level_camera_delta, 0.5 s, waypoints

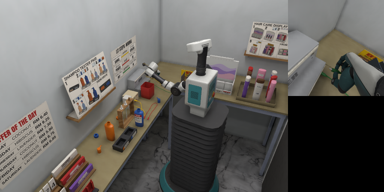R 46 1154 1994, -17 98 9, 44 0 90, 1, tips 17 35 106, 19 55 108, 7 45 62, -10 43 56, -22 42 51. Base. Camera 1264, -2 57 82, 100 4 0

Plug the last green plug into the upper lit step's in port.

R473499514500503500499t501509496i501491495m500500500r500500501l500500501 B500500500
